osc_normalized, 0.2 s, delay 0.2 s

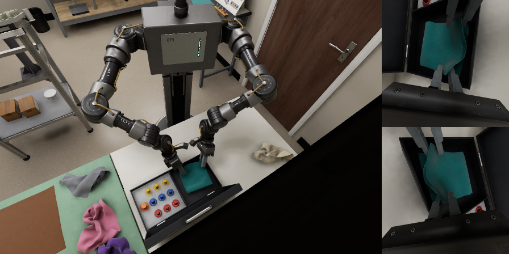R 617 -86 886, 42 40 -81, 84 17 52, 16. L 594 20 885, 54 -21 -81, -84 -17 -52, 16. Base. Camera 961 -159 1835, -53 14 -84, 20 98 5

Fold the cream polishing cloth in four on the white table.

[-0.032, -0.003, 0.050, 0.001, 0.013, 0.000, 0.66, -0.024, -0.002, 0.060, 0.002, 0.014, 0.001, 0.66, 0.000, 0.000, 0.000]
